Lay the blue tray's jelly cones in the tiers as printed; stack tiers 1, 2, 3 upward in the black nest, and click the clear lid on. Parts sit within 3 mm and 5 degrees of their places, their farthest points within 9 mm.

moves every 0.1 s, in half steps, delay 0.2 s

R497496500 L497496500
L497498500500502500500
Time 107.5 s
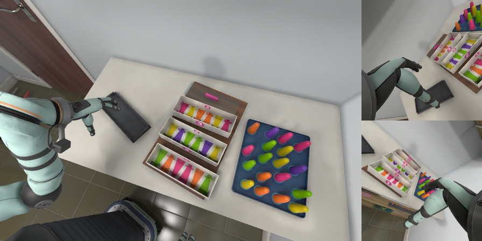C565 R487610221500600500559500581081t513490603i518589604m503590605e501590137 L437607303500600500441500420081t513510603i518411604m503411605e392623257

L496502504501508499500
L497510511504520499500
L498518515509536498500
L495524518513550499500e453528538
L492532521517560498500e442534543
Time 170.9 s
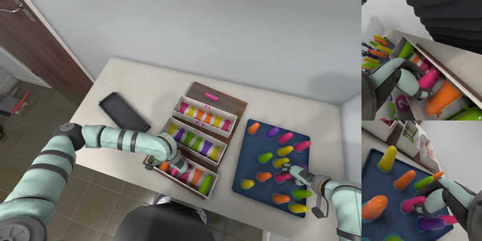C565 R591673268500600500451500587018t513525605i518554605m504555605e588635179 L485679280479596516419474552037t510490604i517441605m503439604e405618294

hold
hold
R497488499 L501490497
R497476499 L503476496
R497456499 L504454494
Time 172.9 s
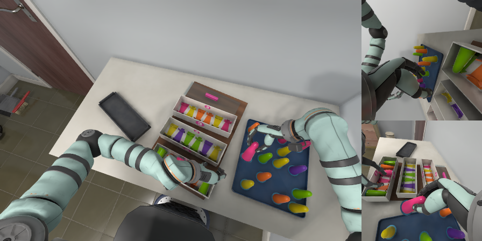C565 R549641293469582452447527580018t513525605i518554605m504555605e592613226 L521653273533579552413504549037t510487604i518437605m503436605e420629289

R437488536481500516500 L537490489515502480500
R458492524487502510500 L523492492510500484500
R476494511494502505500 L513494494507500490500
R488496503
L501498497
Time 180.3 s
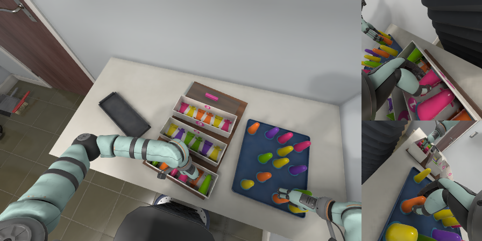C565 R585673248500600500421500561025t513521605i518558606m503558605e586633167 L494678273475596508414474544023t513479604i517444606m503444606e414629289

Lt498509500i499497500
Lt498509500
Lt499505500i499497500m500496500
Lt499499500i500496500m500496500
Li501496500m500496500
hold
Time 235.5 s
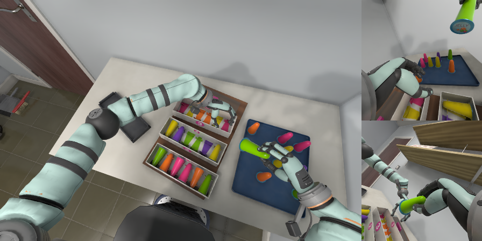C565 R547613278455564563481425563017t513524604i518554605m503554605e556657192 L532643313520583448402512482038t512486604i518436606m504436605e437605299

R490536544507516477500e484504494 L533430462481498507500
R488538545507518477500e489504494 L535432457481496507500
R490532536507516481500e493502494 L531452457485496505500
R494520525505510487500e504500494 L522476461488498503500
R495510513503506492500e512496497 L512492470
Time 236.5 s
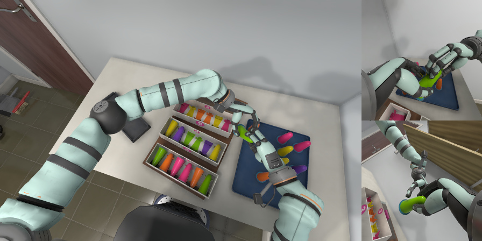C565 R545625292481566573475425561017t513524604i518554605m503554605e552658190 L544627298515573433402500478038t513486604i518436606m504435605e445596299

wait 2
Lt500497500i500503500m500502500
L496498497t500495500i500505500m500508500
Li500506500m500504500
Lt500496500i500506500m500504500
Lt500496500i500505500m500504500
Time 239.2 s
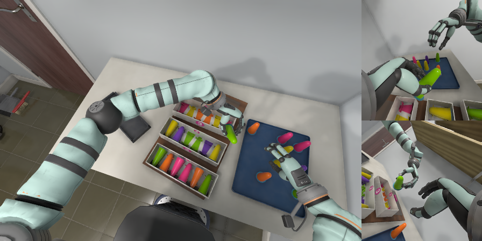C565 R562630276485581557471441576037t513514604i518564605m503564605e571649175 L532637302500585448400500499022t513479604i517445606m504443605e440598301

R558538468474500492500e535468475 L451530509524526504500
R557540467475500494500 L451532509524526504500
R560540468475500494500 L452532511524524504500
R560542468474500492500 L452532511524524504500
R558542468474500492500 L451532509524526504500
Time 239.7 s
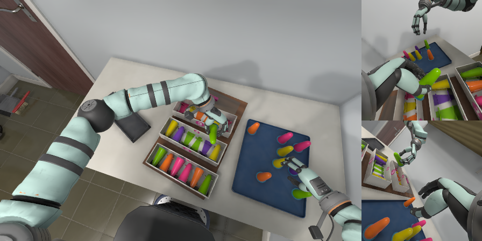C565 R579643267490593537468462587037t513514604i518564605m503564605e580640167 L519647306487595471403494523022t513479604i517445606m504443605e433599302

R558540468474502492500e520478495 L451532509524526504500
R557540467476502491500 L451532509524526504500
R555540467477500493500 L453532509524524504500
R551536472477500493500 L456530510521522503500
R542530476480500494500 L463524506517518503500
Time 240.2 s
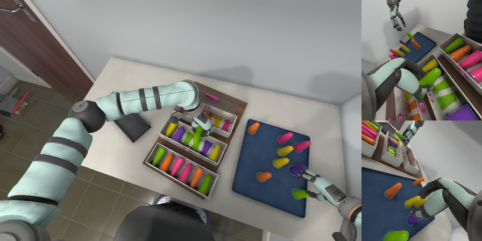C565 R596655258496599514467486593037t513514604i518564605m503564605e586633165 L506657310480598498411483543022t513479604i517445606m504443605e425601302

R530520484487500495500 L473516504512512503500
R517510490492500497500 L483508501508508503500
R506502495
R501498497 L496498500t502488497
hold
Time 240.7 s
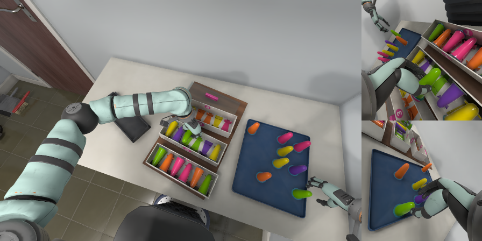C565 R606662253499600500466500594037t513514604i518564605m503564605e589630165 L498662312478597513418474551022t513479604i517445606m504443605e421602302

hold
hold
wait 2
R496496500
hold
hold
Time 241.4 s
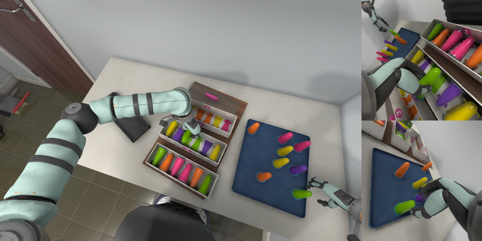C565 R606662253500600500466500594037t513514604i518564605m503564605e589630165 L498662312477597513418474551022t513479604i517445606m504443605e421602302

hold
R496504497t500506500i500495500m500495500 L496502497502500499500
R496516497 L496510497
R497528499499500498500i500495500m500495500 L497524499504500498500
R497536499t500502500i500499500m500499500e482526508 L497538499
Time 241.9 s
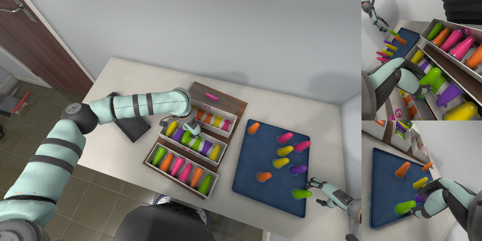C565 R606664252500600500466500594030t513518604i518561605m503561605e588631165 L498664312478597513418474551022t513479604i517445606m504443605e421603302

R497532499t500505499i500496499m500498499 L497544499503500496500
R497522499t500499500i500499500m500499500 L496546497
R497512499t500504499i500497499m500498499 L498538496
Rt499499501i500501501m500500501 L496528497
R497498499t500503500i500499500m500499500 L499516498
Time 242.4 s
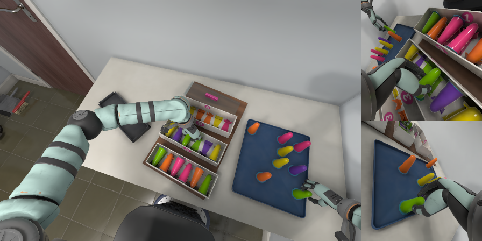C565 R606672253500600500466500594024t513521604i518558605m503558605e584636167 L498676312479597515418474551022t513479604i517445606m504443605e422610299

Rt500507499i500496500m500498500 L499508498
Rt500498500i500501500m501500500 L497502499
Rm500501500 L497502499
Rt500495501
Rt500498500
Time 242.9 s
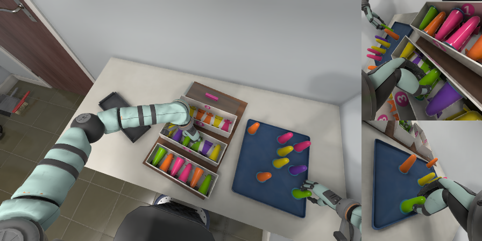C565 R605673253500600500466500594023t513522604i518558605m504558605e584636167 L498678312479597515418474551022t513480604i517445605m504444604e422612299

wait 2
Ri500499500 Lt499507500i500497500m500497499
Lt499509500i499497500
Lt499509500
Li499497500m500495501
Lt500501500i501496500
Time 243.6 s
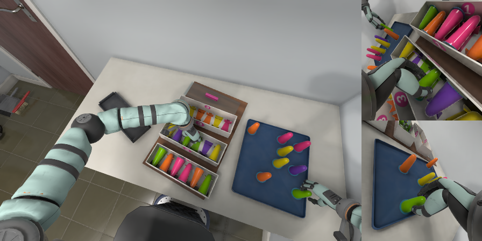C565 R606673253500600500466500594025t513520604i518558605m503558605e584636167 L498679312479597515418474551032t512487604i517443605m504441603e422612299

Lt500497500
Li501497500m500499501
hold
hold
R497498499t500504500i500495500m500495500
hold
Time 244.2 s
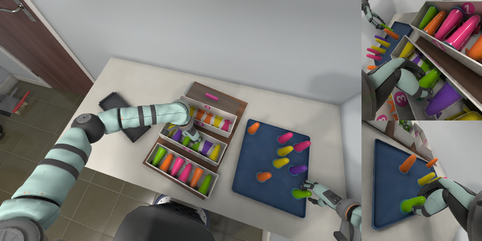C565 R605673253500600500466500594025t513520604i518558605m503558605e584636167 L498679312479597515418474551035t512486604i518438605m504437605e422612299

Ri500495500m500495500
R499498498t500499500i499500500m500495500
Rt500503499i500497499m500499499
Rt501508498i500495498m500499499
Rt501511497i500494498
Rt500508498i500496499
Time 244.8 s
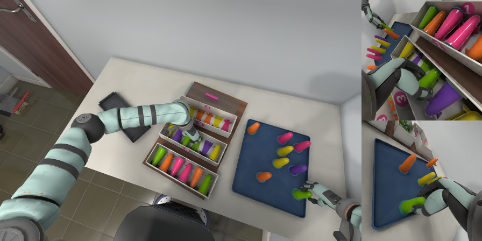C565 R606673253500600500466500594019t513522604i518553605m503554605e584636167 L498679312479597515418474551035t512486604i518438605m504438605e422612299

Rm500498499
R497498499i499495499
hold
R497498499
hold
Rt501508498
Rt501510498i500494498m501497499
Rt502509498
Rt503509498
Rm500497499
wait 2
Rt501509498
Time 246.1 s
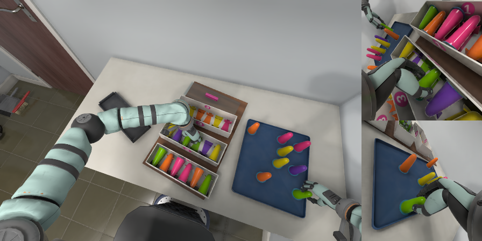C565 R606673253500600500466500594018t514523604i518553605m504554605e584636167 L498679312479597515418474551035t512486604i518438605m504438605e422612299

hold
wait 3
R497490499 L498488496
R497478499 L502476495
R497456499 L504454494
R496438500 L507438490502500499500
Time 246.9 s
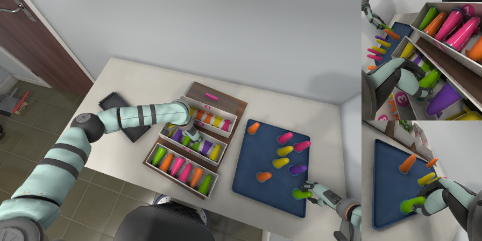C565 R606671253500600500466500594017t514523604i518553605m503553605e585635166 L499677311479597515418474551035t512486604i518438605m504438605e422611299

R488432508497500504500 L512432483504502494500
R477432517495500509500e532466521 L519438475506504489500
R461442534490500516500 L532452465509508482500
R446454550485500520500 L540466457513510476500
R436464561482500524500 L543474451516510473500
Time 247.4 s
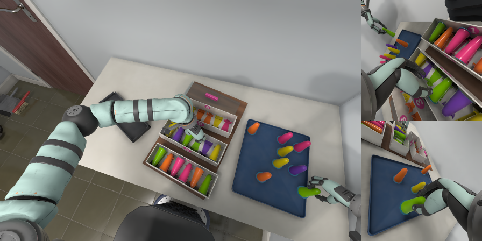C565 R600655257494600495466502594017t514523604i518553605m503553605e593626170 L504661306488597521417479552035t512486604i518438605m504438605e420604301

R428470567482500528500 L544480448516510473500
R424472569480500529500e512492592 L545482446516512473500
R425474570480500529500 L547482445517512470500
R425474570481502531500 L547482445517510470500
R422472570481502531500 L548482447517512470500
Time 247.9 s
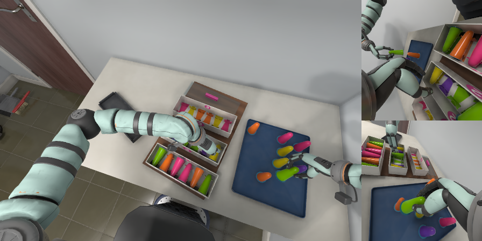C565 R581648274470592477464511593017t514523604i518553605m503553605e599620193 L519656293516592536419491558035t512486604i518438605m504438605e422610300

R422474570480500529500 L546482448517512470500
R422474570480500529500 L546482448517512470500
R425476566482502528500e465504589 L544484448516510473500
R431478561483502526500 L540486453515510475500
R446482545489500518500 L531488463512508479500
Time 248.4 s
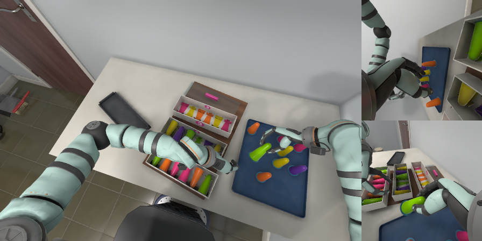C565 R560641293446574461461519590017t514523604i518553605m503553605e593618218 L533651279543578546425502566035t512486604i518438605m504438605e428621294

R463486530493500512500 L519490475508506485500
R479492516497502508500 L510494484
R489496505500502504500 L503496492503500496500
R496496500
hold
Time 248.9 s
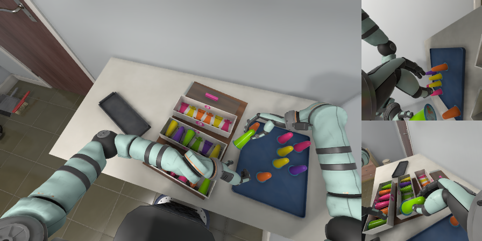C565 R551638301438564456458520589017t514523604i518553605m503553605e588618228 L539649273554569549428506569035t512486604i518438605m504438605e431627290

hold
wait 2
R496498491502496499500 L500490504501500502500t501500500i500497500m500498500
R494502478504492498500 L503484512502498504500
R493506466505486497500 L508476523505496506500
R490508456507482497500 L513470532506496508500
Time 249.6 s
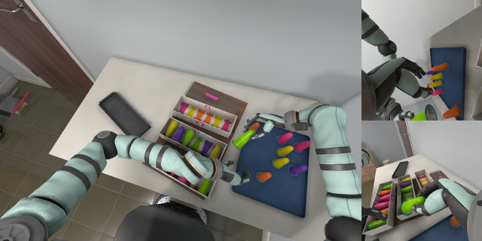C565 R551638300438565455457520588017t514523604i518553605m503553605e589619226 L539648274553569550428505569036t512486604i518437605m503437605e432625291

R491508458507482497500 L517480536506496508500
R492504468506486499500 L518494534505496506500
R494500483 L512500525
R497498493500496500500 L507502514
L503502505
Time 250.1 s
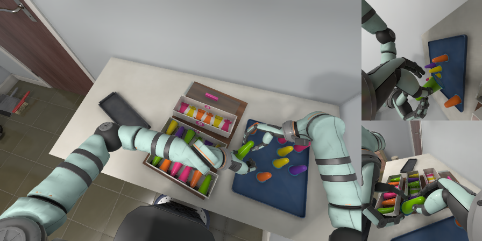C565 R549641290446569452446515583017t514523604i518553605m503553605e590621221 L544645283546570555426497567038t513486604i518435605m503436605e437618294

R496496497
hold
hold
hold
L497498499t500497500i500503500m500503500
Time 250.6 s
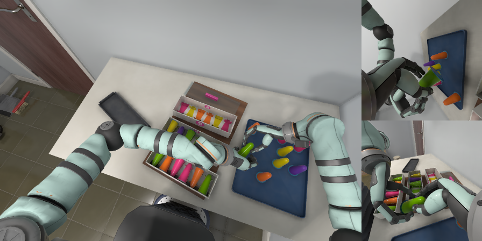C565 R549641290447569451445515582017t514523604i518553605m503553605e591621221 L545645284546570555425497567038t513486604i518435605m503436605e438618294

Lt500495500i500505500m500505500
Lt500495500i500505500m500505500
Lt500496500i500506500m500505500
Lt500496500i500506500m500505500
Lt500496500
Rt501507499i500496499 Lt500497499i500502499m500500499
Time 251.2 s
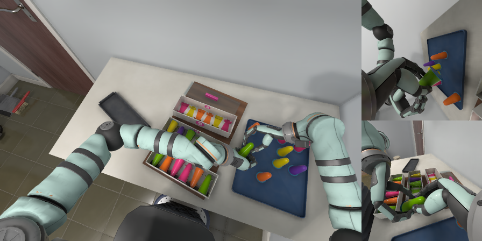C565 R549641290447569451445515582017t514523604i518553605m503553605e590621221 L545646285546570555425497567026t513481604i518442606m504442605e438618294

Rt500502500i500498500m500499500 L497496499t501492498i500505498m500501499
Rt500499500i500501500m500501500 Lt501488497i500507498m500502499
Rt500499500i500501500m500502500 Lm500503499
Rt500498500i500502500m500502500 L497496499i500508498m500504499
Rt500498500i500503500m500503500 Lt501489498
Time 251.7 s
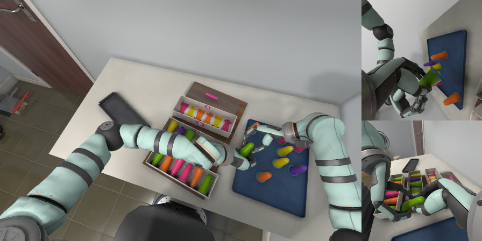C565 R549641290447569451445516582020t514522604i518554605m503554605e590621221 L545645285546570555425497567024t513479604i518443605m504443605e438618294

R497494499t500494500i500506500m500506500 Li499509498
R501492502t500493500i500508500m500508500
R505486506i500507500m500507500
R513476514t499497500 L496496500501498502500
R524470518502500499500 L490498502497498504500
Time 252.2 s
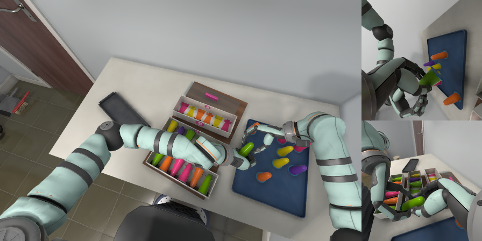C565 R550640291447569451445516582035t513515604i518563605m503563605e591620222 L545645285546570555425497567023t513479604i517443605m503444605e438618294

R535474514505500496500 L481504507493496508500
R545482507509498491500 L469508514489492514500
R557498495515496484500 L459512521485488520500
R564516481519496480500 L452518525481486525500
R569530472521496479500e511516462 L449518528479486525500
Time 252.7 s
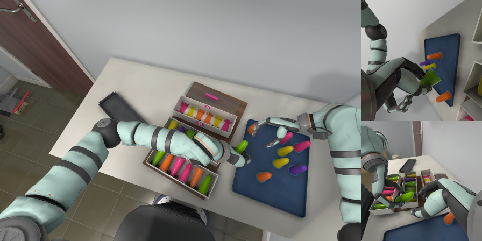C565 R562636294452575455444513582038t513514604i518564605m503564605e593614224 L538648288535578551422494562023t513479604i517443605m503444605e435614296

R569536468523496478500e508522456 L447518529477486526500
R570538465524496476500e507522453 L446520530477486526500
R570538465524494476500 L446520530477486526500
R568538466524494476500 L446522530478484528500
R568540466524496476500 L448522531478484528500
